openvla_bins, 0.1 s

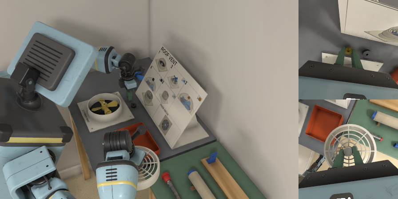R -49 217 1182, 22 43 88, 87 32 -37, 27. L -104 -16 1701, 0 76 65, 40 59 -70, 20. Base. Camera 1118, -1 -76 -65

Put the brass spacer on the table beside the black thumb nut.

128 128 128 128 128 128 37 128 129 129 128 128 128 22 128 128 128
